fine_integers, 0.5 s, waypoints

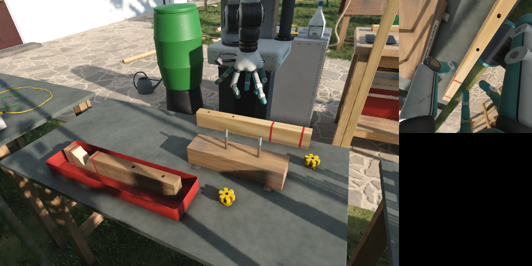R 378 152 197, 0 -1 -100, -91 40 -1, 61, tips 0 -38 147, 113 -37 129, 23 31 147, -22 31 147, -111 -36 131. Base. Camera 1178 403 584, -72 -41 -56, -46 89 -6
37781,15167,19712,17138,-26311,171,6054,0,-3837,14656,11284,-3690,12912,2264,3099,14671,-2239,3077,14662,-11092,-3595,13099,0,0,0

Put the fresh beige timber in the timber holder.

35547,16871,12003,22215,-22181,94,6019,0,-3798,14654,11251,-3701,12929,2210,3063,14662,-2221,3066,14654,-11334,-3679,12837,-4,12,1
